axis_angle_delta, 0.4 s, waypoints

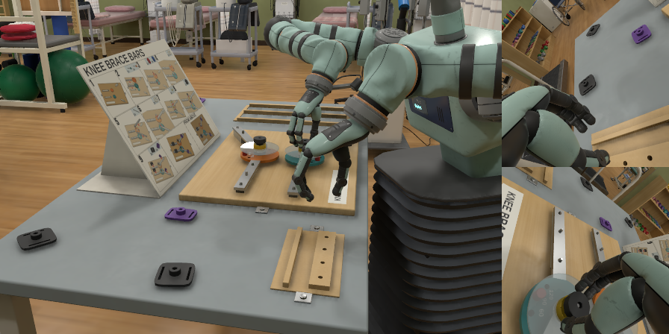R 425 -22 70, -1 -1 -100, 87 49 -1, 31, tips 12 17 105, 20 61 105, 5 61 106. L 521 360 124, 0 0 -100, -100 0 0, 31, tips 13 -18 104, 20 -61 105, 5 -62 105. Base. Camera 759 996 432, -18 -91 -37, -98 20 -1

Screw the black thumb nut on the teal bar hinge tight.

right position: 0.0 -0.2 0.0; rotation: 0.01 -0.01 1.00 47.4; gripper: 3.3; thumb: 0.0 -0.2 0.0; index: 0.0 0.1 0.0; middle: 0.0 0.2 -0.1
left position: 0.0 0.0 0.0; rotation: 0.87 -0.18 -0.45 0.4; gripper: 3.1; thumb: 0.0 -0.1 0.0; index: 0.0 0.1 0.0; middle: 0.0 0.0 0.0
base: 0.0 0.0 0.0
